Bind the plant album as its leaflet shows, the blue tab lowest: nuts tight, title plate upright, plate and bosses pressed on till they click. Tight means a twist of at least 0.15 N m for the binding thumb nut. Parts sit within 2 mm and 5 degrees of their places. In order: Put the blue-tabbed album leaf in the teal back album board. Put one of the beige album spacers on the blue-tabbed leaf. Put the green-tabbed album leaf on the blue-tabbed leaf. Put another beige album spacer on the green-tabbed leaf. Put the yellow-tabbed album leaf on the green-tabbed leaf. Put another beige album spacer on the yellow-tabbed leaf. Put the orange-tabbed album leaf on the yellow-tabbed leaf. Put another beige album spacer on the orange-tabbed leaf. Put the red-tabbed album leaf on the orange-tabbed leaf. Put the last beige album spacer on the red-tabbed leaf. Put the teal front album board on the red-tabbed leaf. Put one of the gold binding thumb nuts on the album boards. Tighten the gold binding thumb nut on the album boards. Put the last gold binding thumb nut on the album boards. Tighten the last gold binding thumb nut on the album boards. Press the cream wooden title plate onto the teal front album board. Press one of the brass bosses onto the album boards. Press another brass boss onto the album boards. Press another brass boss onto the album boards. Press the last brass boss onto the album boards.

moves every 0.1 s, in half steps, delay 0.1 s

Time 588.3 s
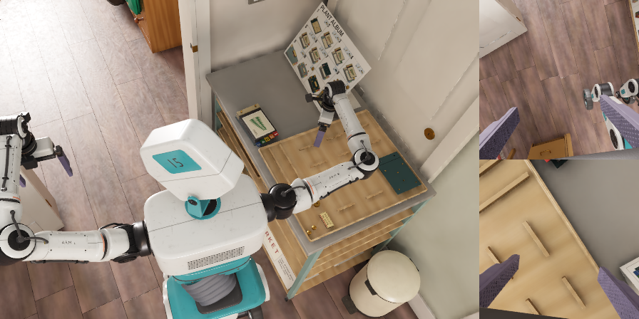C559 R604855500500600500535500594125e617794424 L364795409500600500595500530128e378741337

R600500454498532500500
R600500454498532498500
R600500454500532498500
R601500456500532498500
R601500456500532500500
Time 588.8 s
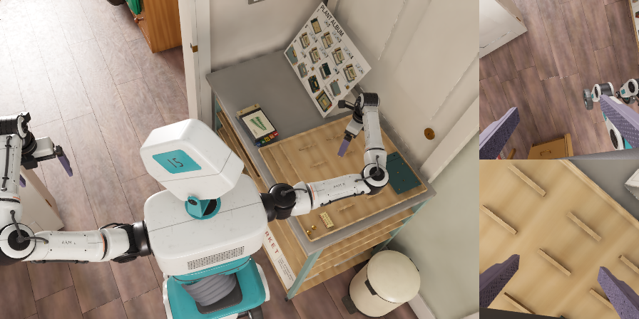C559 R632855487500600500562500578125e621794412 L364795409500600500595500530128e378741337

R600500454500532500500e507506481
R600502454500532498500e504506489
R601502456500532498500e502502500
R599502457500532498500e500498510
R591506462500530498500e495498523
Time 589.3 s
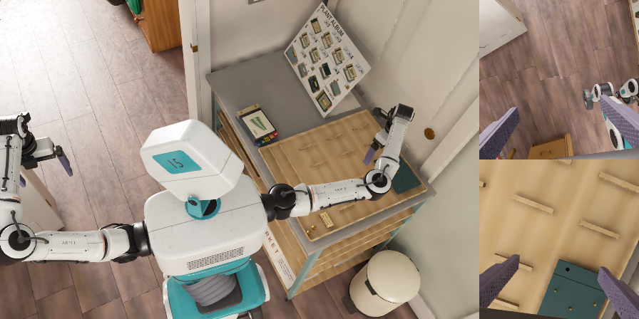C559 R659855475499600500583501555125e621795411 L364794409500600500595500530128e378741337

R568510471500522498500
R544510483500512498500
R521506493499506496500
R506502499
hold
